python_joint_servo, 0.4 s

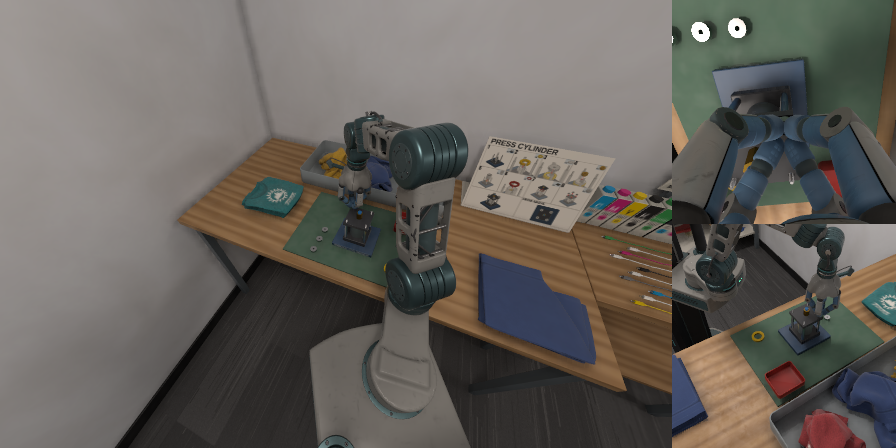R joints 26 -34 15 102 0 63 92, 581 -19 162, 0 0 -100, 10 -100 0, 7, tips 0 -13 158, 13 0 157, 0 13 158, -13 0 157. Torso joints 585. Base. Camera 15 150 733, 64 -12 -76, -18 -98 0
arm.servo_j([0.447, -0.591, 0.267, 1.772, 0.007, 1.100, 1.610])
arm.gripper.move(0.007)
arm.move_thumb(0.000, -0.013, 0.158)
arm.move_index(0.013, 0.000, 0.157)
arm.move_middle(0.000, 0.013, 0.158)
arm.move_ring(-0.013, 0.000, 0.157)
torso.move(0.585)
base.move(0.000, 0.000, 0.000)

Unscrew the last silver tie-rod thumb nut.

arm.servo_j([0.562, -0.741, 0.319, 1.715, 0.004, 1.108, 0.785])
arm.gripper.move(0.005)
arm.move_thumb(0.000, -0.012, 0.158)
arm.move_middle(0.000, 0.012, 0.157)
arm.move_ring(-0.013, 0.000, 0.158)
base.move(0.000, 0.000, -0.001)
